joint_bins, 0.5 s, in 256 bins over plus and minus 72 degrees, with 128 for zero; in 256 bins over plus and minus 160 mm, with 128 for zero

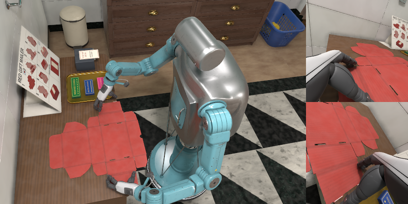R joints 31 21 -21 114 31 -97 2, 473 -175 26, -16 -10 -98, 85 49 -19, 96, tips 15 -12 123, 21 106 124, 4 107 125. L joints 5 20 17 104 74 -70 5, 460 249 19, 2 -82 -58, -100 -1 -1, 96, tips 15 12 123, 21 -106 124, 5 -107 125. Torso joints 261. Base. Camera 534 763 1234, -20 -59 -78, -97 22 8

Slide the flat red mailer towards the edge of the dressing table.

127 128 128 129 128 127 128 255 128 128 128 128 128 128 127 127 128 127 128 128 129 128 128 128 255 128 128 128 128 128 128 128 128 128 128 128 128 128
